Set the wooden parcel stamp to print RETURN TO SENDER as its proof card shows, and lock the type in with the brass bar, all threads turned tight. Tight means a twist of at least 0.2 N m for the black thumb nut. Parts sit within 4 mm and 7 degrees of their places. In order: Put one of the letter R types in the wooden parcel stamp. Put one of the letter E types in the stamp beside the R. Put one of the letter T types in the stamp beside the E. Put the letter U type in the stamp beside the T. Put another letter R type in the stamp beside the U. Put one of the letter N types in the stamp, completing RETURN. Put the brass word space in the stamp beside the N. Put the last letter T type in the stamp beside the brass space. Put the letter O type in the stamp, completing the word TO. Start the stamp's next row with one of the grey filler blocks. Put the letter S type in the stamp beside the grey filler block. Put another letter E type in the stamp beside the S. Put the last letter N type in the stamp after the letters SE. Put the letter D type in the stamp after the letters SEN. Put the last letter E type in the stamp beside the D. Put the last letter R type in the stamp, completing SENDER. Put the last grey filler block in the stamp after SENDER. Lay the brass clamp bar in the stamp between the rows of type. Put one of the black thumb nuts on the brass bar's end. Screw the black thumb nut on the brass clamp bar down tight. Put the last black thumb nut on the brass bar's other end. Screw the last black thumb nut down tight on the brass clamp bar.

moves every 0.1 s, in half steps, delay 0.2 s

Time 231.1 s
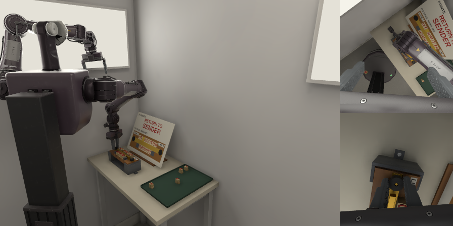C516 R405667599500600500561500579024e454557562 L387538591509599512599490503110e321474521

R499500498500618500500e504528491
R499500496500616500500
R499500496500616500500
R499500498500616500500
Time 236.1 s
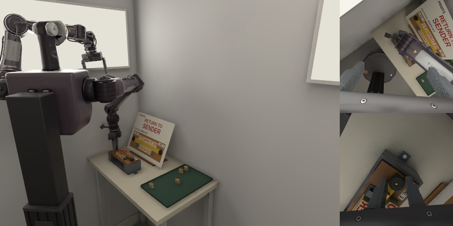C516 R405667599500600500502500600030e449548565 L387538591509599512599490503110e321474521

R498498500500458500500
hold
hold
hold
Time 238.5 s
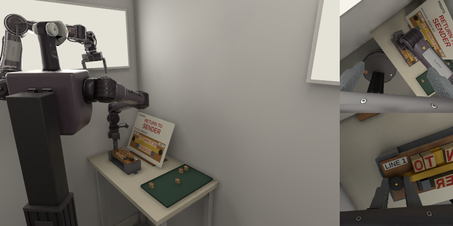C516 R405667599500600500535500406024e458572556 L388538591509599512599490503110e321474521

R497498497500618500500e495496503
R499498498500620500500e497496503
R499498496500620500500e497498503
R499498496500620500490
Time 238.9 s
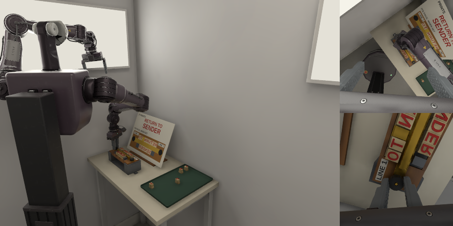C516 R405667599500600500450500414025e458575555 L387538591509599512599490503110e321474521

R497498497500620500490e494504501
R497498497500594500490
R497498497500546500500
R499498498
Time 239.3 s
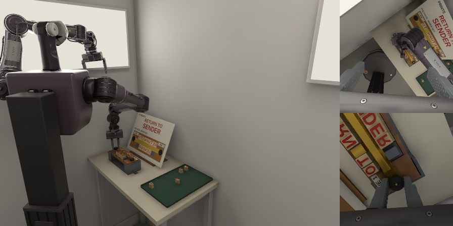C516 R405667599500600500401500485026e458575554 L388538591509599512599490503110e321474521

hold
hold
hold
hold
R499498498502502500510
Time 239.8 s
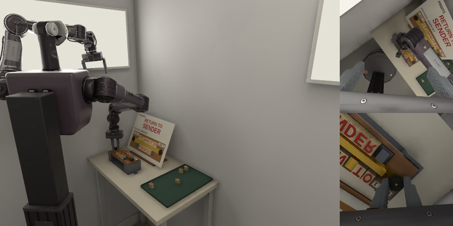C516 R405667599500600500400500505024e458576554 L387538591509599512599490503110e321474521

R499498498502502500506
R499498498
hold
R499492498e496488509
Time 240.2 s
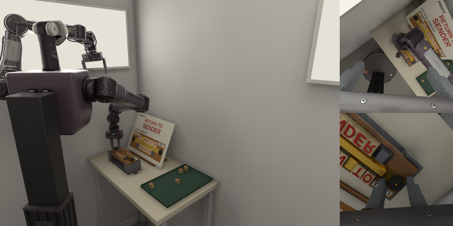C516 R405667599500600500400500506034e459576554 L387538591509599512599490503110e321474521

R499478498e499476512
R505452489e513454514
R514420468e535426509
R527400439500500500540e560410492
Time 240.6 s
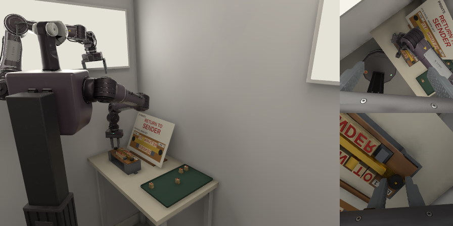C516 R405664599500600500400500506030e461570555 L387538591509599512599490503110e321474521

R544394404e575396473
R555394384e579382456 Le505504505
R556398380e571390439
R543418399e558418438
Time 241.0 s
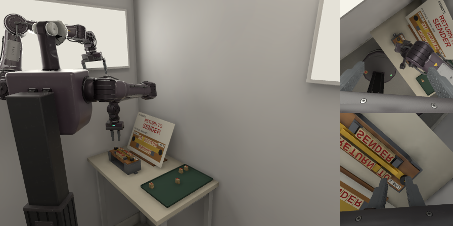C516 R412642583500600501400500506030e477547549 L387538591509599512599490503110e321474521

R526450436e533452459
R512474470e513474481
R503492488e501488494
Re502498499
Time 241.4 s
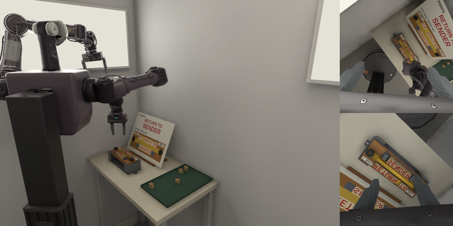C516 R421627565500600501400499506070e486534539 L388537590509599513599490503110e321473522

hold
hold
hold
hold
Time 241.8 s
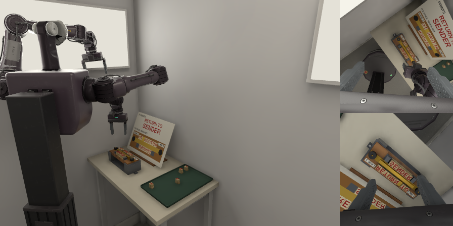C516 R421627565500600500400500506070e486534539 L387538591509599512599490503110e321473522

hold
hold
hold
hold
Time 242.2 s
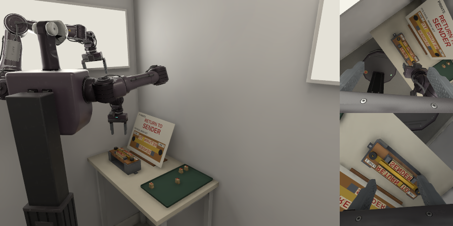C516 R421627564500600500400500506070e486534539 L388538591509599512599490503110e321473522

hold
hold
hold
hold
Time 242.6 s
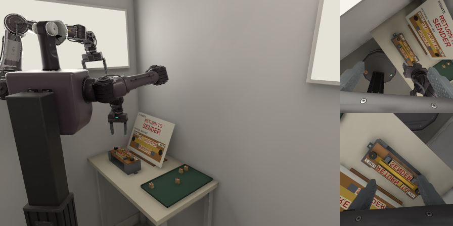C516 R421627565500600500400500506070e486534539 L388538591509599512599490503110e321473522

hold
hold
hold
hold
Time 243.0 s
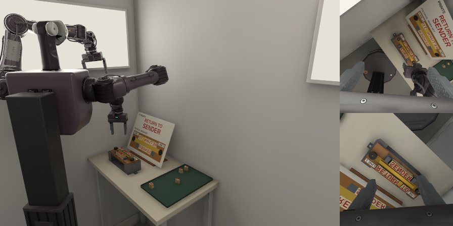C516 R421627565500600500400500506070e486534539 L387538591509599512599490503110e321473522

done
